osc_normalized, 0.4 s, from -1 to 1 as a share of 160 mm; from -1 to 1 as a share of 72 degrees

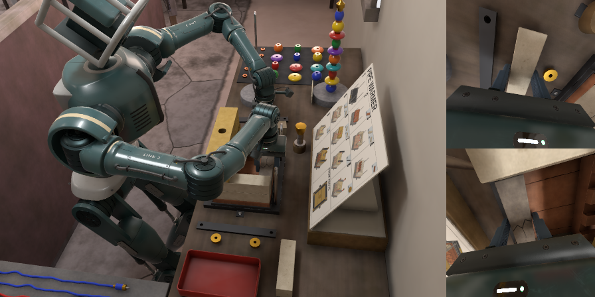R 464 11 55, 0 0 -100, -100 0 0, 46. L 432 259 13, 1 0 -100, 13 -99 0, 43. Base. Camera 572 -861 955, -20 71 -68, 98 19 -9

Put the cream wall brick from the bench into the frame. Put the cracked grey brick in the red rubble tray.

[0.000, 0.000, 0.000, 0.000, 0.000, 0.000, 0.54, -0.001, 0.000, -0.003, 0.000, 0.000, 0.000, 0.54, 0.000, 0.000, 0.000]
